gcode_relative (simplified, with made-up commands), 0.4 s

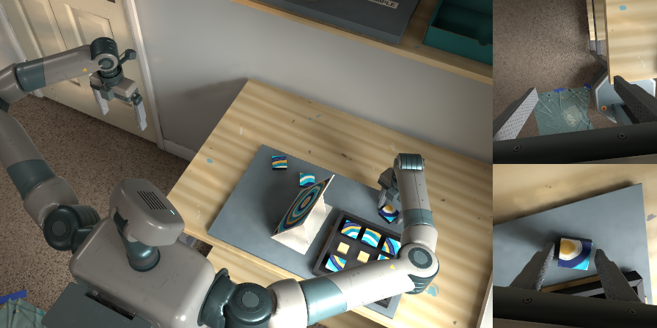R 701 -427 35, 0 0 -100, -40 -92 0, 68. L 481 395 301, 0 0 -100, 0 -100 0, 128. Base. Camera -303 -448 1578, 51 28 -82, 46 -89 -1

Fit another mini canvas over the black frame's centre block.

T1 G91 G1 X-0.3 Y-0.5 Z-0.7 A0.0 B0.0 C0.0 S63.3
